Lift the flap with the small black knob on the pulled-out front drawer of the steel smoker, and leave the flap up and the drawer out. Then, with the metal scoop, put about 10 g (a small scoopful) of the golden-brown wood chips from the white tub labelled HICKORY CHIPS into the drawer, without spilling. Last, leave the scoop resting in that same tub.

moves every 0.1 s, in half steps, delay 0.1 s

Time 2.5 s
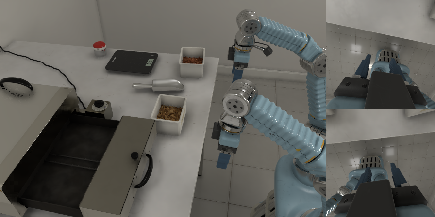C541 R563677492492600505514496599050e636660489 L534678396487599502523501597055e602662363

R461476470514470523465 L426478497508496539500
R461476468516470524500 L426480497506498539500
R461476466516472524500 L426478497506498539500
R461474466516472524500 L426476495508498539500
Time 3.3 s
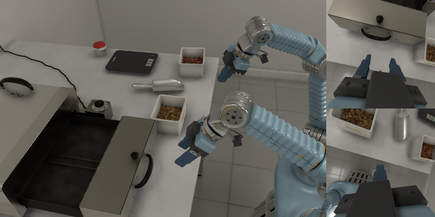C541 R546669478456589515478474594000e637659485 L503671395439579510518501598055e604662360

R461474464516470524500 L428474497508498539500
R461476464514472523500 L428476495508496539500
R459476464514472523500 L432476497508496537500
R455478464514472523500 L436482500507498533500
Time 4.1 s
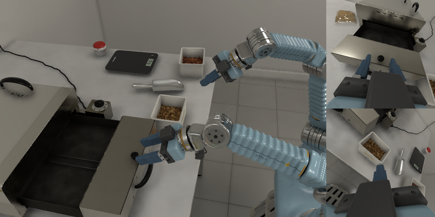C541 R527661463426567507456445571000e637659483 L476666394412545513515500599055e599663360

R442492460514472523500 L473518507
R442492458516472524500 L483512504500500500461
R444490458516470524500
R444490458514470523500 L500498500
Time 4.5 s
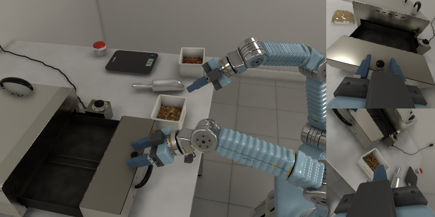C541 R514660454416554497454430555000e633660481 L469671396411544513515500599048e595665362

R444490460514470523500
R444492460514472523500
R446492461514472523500 L502496500
R452492461512474521500 L502496500500500500492
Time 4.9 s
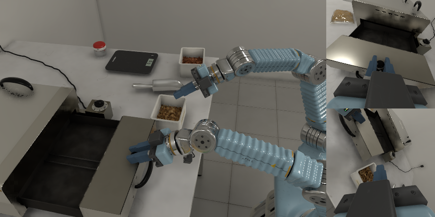C541 R502658446410541484456418537000e626662480 L469671396411544513515500599023e595665362

R463494470508480517500
R476494482505486513500
R489496491
hold
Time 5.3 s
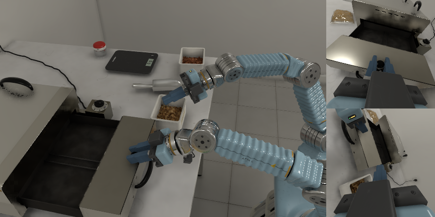C541 R494658439409532473461411525000e619665480 L469671396411544513515500599023e595665363

hold
hold
hold
hold
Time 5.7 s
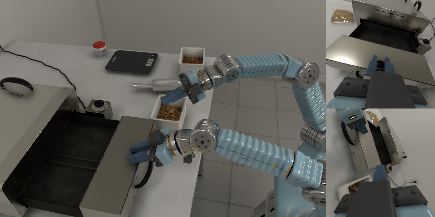C541 R493658439409531472462411524000e618665480 L469671396411544513515500599023e595665363

R504494502
hold
R504494502
hold
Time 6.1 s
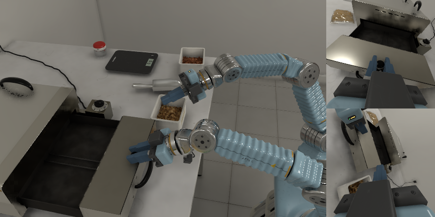C541 R493657439409531472462411525000e618665480 L469671396411544513515500599023e595665363

hold
R502496500502500500500 L498486500500500502500
L496474502500500504500
L490462503501500506500
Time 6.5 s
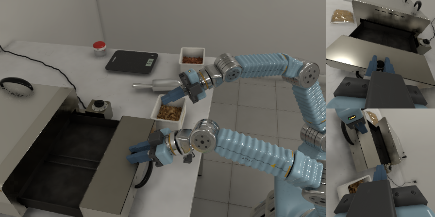C541 R493657439409531472462411524000e618665480 L469670396411544513515500599023e594665363

R500498502500500502500 L485456505501500506500
R492500499 L481454506501500506500
R482504496500500502500 L477456506501500506500
R467508489500500504500 L475458508501500506500
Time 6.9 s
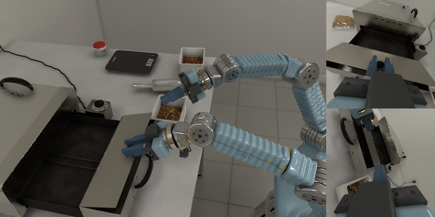C541 R492657439409530472463410524000e618665480 L466663397410541513514500599023e590667366

R453512485497500506500 L473460507501500506500
R447514483497500508500 L477468506499500506500
R449512485497500508500 L483476504
R461508486497500506500 L492484503
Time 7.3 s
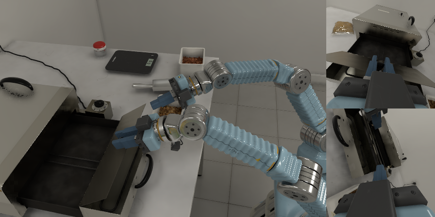C541 R483660436408527472466409525000e610669476 L460656398409538513514500599023e582671371

R475506492 L500490500502500502519
R490500497500500504500
hold
hold
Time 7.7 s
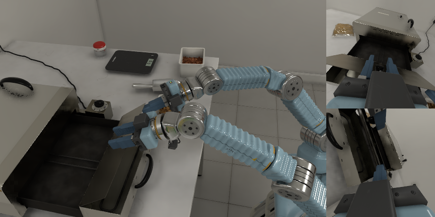C541 R477662434407524472468409526000e604673474 L459654398408537513514499599042e580673373

hold
hold
L504496502
L516496498
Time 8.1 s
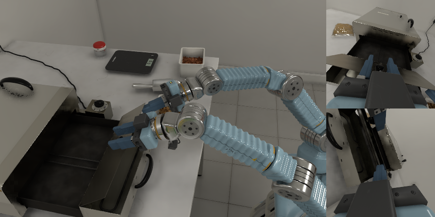C541 R477662434407524472469409526000e604673474 L459655398408537513514499599042e580673373

L535492493
L564488484
R500496500 L587488478
R496492502500500502500 L598488467
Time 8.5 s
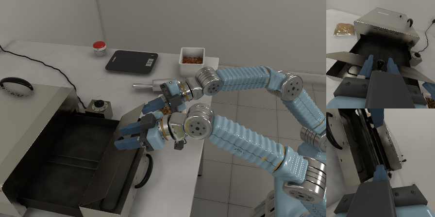C541 R477662434407524472468409526000e604673474 L465654396408537513514500599042e588668368

R490488503497500506500 L598492459
R477482508497500512500 L597496451
R465478511494500518500 L598498445
R457480512494500522500 L594498447
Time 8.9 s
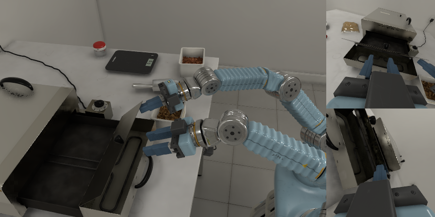C541 R474660435406520471472408527000e602675473 L485653388408536513514499599042e609661355

R455484512494500524500 L585498450
R455488512492500523500 L566496462
R459494512492500523500 L545496476
R469498511494500520500 L523496490
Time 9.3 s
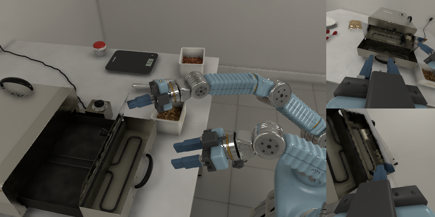C541 R465658437405505470486406531000e594682473 L502653378408536513514499599042e626662344

R481498508497500512500
R491498505497500506500 L504496502498500500500
hold
L502496502
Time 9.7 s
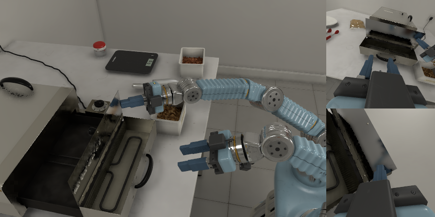C541 R460658438405495470494406534000e590687473 L505653376408537513514500599042e628662343

hold
hold
hold
hold
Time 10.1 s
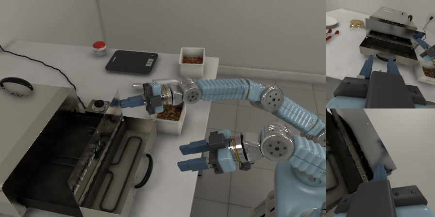C541 R460658438405495470495406534000e590687473 L505653377408537513514500599042e628662343

L504494502
L506492503
hold
hold
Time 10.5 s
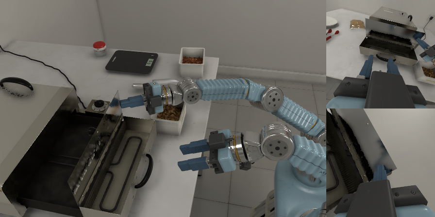C541 R460658438405495470495406534000e590687473 L505653377408537513514500599042e628662343

hold
R516496504498502498540 L503492510504502498518
R531494509497502494540 L506488521508504497500
R557490518493504489540 L513480535517508492500
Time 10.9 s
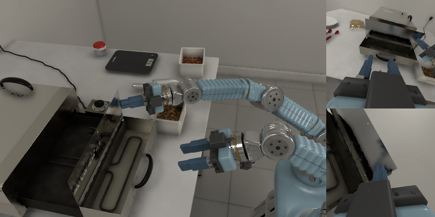C541 R460658438404495471494406534007e591685474 L505652377408537514515499599052e628662343

R576494525490506483540 L517474550523510488500
R593492531486508479540 L520466560527512487500
R595494535484508476540 L522464566529514487500
R584498540482510476529 L521462568532514485500
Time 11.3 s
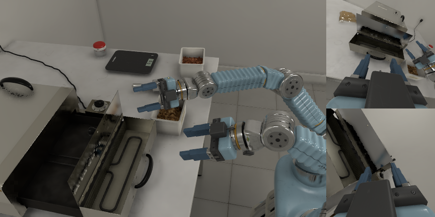C541 R474657443403503474486410541065e608671477 L508648386412541526520483596060e624662345

R566504545482512476500 L521462568532514485500
R545508551478514478500 L521462568532514485500
R527510555476516480500 L521462568532514485500
R514512558474518481500 L521460570532516485500
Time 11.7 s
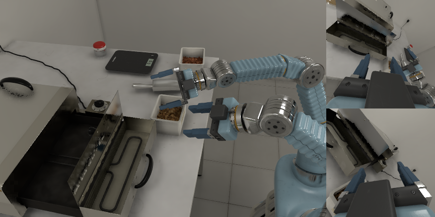C541 R488658452403515481477419555094e623663479 L512640400420542543526460588060e619661349

R511514557474520481500 L522460566531516487500
R511512555474520481500e507496493 L520462562529514487500
R513510557473520483500e505498494 L519466556527512489500
R513512557473520483500 L516474542521508490500
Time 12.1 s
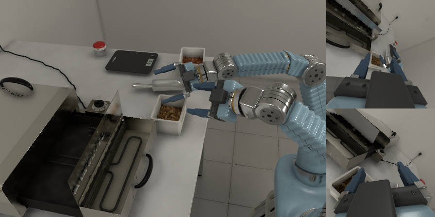C541 R491661464404525490476435572094e625662479 L516633414430539560529439574060e614660354

R510514559475520484500 L511482527515506495500
R510516559475518484500 L507488513
R512522561474518481500 L504494504502502500500
R514526564474520481500
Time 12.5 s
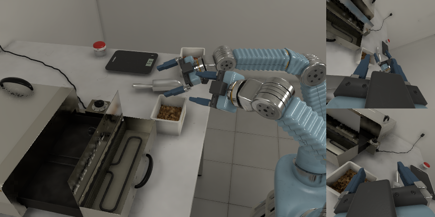C541 R493665476406535498480452585094e626662480 L518630420435535567529430565060e612660356

R514532566473520483500
R514536566473518483500
R514538568473518483500
R516540568474520481500
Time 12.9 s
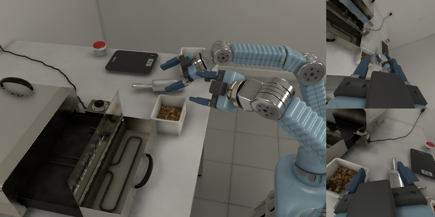C541 R495672489412547502487472595094e625662483 L518629420435535567529430565060e612661356

R516538568474520481500
R514536564475518484500
R513532555479516486500
R510522541485512490500
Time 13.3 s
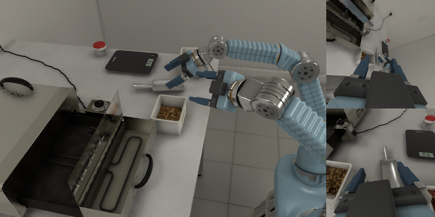C541 R498680503419558504498491600094e622664487 L518629420435535567529430565060e612661356

R508514525491508493500
R505506513
hold
R502496500500500500500
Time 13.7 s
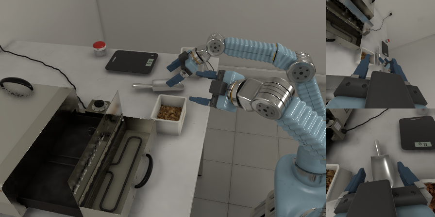C541 R499684509422563504504499600094e621665489 L518629420435535567529430565060e612661356

hold
hold
hold
hold
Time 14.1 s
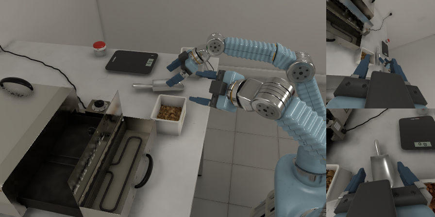C541 R499684509422563504504499600094e621665489 L518629420435535567529430565060e612661356

hold
L502498498
hold
hold
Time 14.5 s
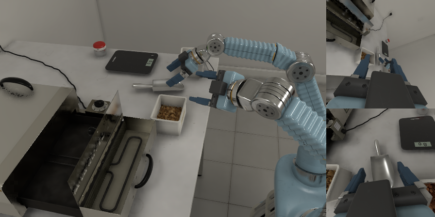C541 R499684509422563504504499600094e621665489 L518630420435535567529430565060e612661356

hold
R498502500
R492508501
R486516503
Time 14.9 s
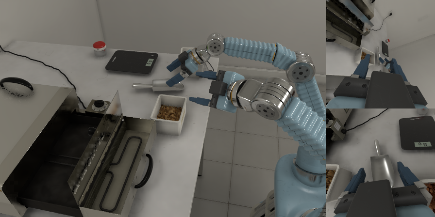C541 R499685509422563504504499600094e620665489 L518630420435535567529430565060e612661356

R482522502
R478528500
R476530500498500500500
R476528502
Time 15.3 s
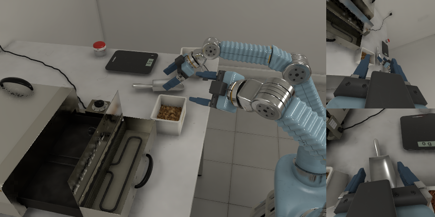C541 R495690509422563504504499600094e617667489 L518630420435535567529430565060e612661356

R480526502
R486520503
R490510501
R496504500
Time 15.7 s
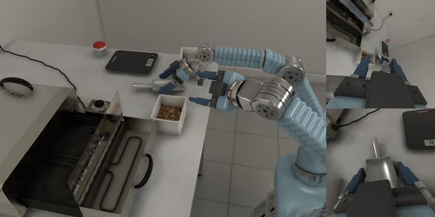C541 R490696510422563503504500600094e613669489 L518630420435535567529430565060e612661356

hold
R502496500
R502496500500500500460
R502496500500500500460
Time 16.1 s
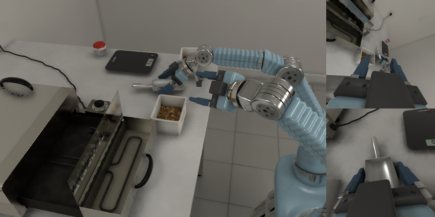C541 R489697510422563503504500600094e612670489 L518630420435535567529430565060e612661356

R502496500500500500460
R502496500500500500490
R502496500500500500490
R502496500500500502490
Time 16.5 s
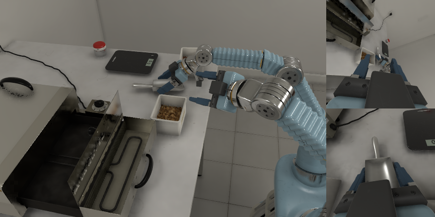C541 R489697510423563503504500600077e612670489 L518630420435535567529430565060e612661356

hold
hold
hold
hold
